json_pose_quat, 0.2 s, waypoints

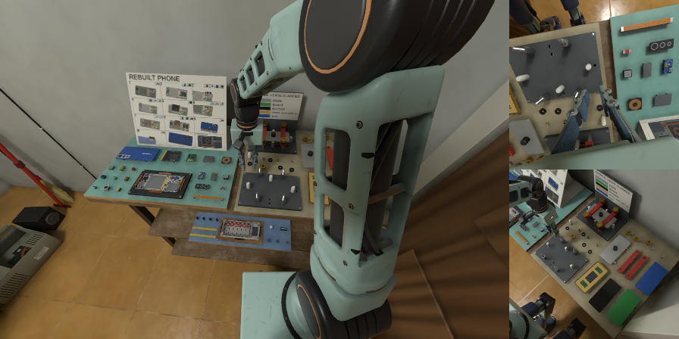R 448 158 67, 0 0 -100, 0 100 0, 25. Base. Head 0 49. Camera -2 135 559, 66 0 -75, 0 -100 0
{"arm": {"position": [0.448, 0.158, 0.067], "rotation": [0.001, 0.000, 1.000, 0.002], "gripper": 0.025}, "base": [0.000, 0.000, 0.000], "head": [0.000, 0.854]}

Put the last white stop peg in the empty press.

{"arm": {"position": [0.502, 0.158, 0.068], "rotation": [0.001, -0.002, 1.000, 0.002], "gripper": 0.027}}
